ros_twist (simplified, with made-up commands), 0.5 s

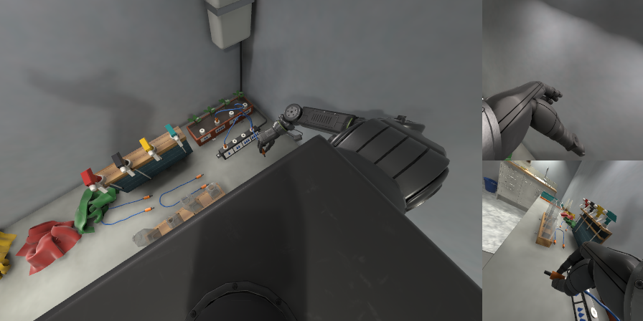R 324 -301 144, -12 22 -97, 33 93 17, 3, tips 13 26 104, 14 46 105, 5 37 53, -8 36 48, -18 35 43. L 434 280 710, 77 -56 -31, -60 -80 -3, 81, tips 13 10 103, 18 -89 104, 3 -89 105, -11 -90 102, -24 -88 86. Base. Head -34 66. Camera 101 -34 783, 34 -23 -91, -56 -83 0

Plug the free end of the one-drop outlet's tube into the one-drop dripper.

right_twist: {linear: {x: 0.109, y: -0.007, z: 0.123}, angular: {x: 0.04, y: -0.67, z: -0.29}}
right_gripper: {position: 0.000}
right_thumb: {thumb_x: 0.002, thumb_y: 0.013, thumb_z: -0.010}
right_index: {index_x: 0.004, index_y: -0.012, index_z: -0.012}
right_middle: {middle_x: 0.000, middle_y: 0.002, middle_z: -0.003}
right_ring: {ring_x: 0.001, ring_y: 0.001, ring_z: -0.003}
right_little: {little_x: 0.000, little_y: 0.000, little_z: 0.000}
left_twist: {linear: {x: 0.000, y: 0.000, z: 0.000}, angular: {x: 0.00, y: 0.00, z: 0.00}}
left_gripper: {position: 0.081}
left_thumb: {thumb_x: 0.000, thumb_y: 0.000, thumb_z: 0.000}
left_index: {index_x: 0.000, index_y: 0.000, index_z: 0.000}
left_middle: {middle_x: 0.000, middle_y: 0.000, middle_z: 0.000}
left_ring: {ring_x: 0.000, ring_y: 0.000, ring_z: 0.000}
left_little: {little_x: 0.000, little_y: 0.000, little_z: 0.000}
cmd_vel: {linear: {x: 0.000, y: 0.000}, angular: {z: 0.000}}
head: {pan: 0.00, tilt: 0.00}
